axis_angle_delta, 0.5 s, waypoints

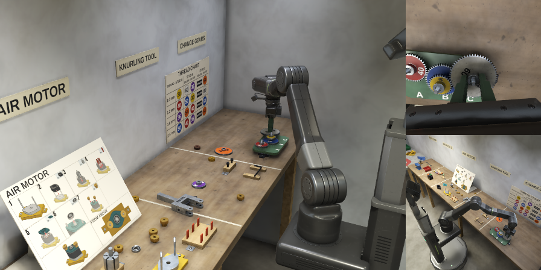R 435 -565 70, 0 0 -100, 22 -98 0, 21. Base. Camera -173 1366 836, 42 -83 -37, -89 -45 1

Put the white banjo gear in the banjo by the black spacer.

position: 0.1 0.1 0.0; rotation: 0.97 -0.05 -0.24 0.1; gripper: 3.6
base: 0.0 0.0 0.0
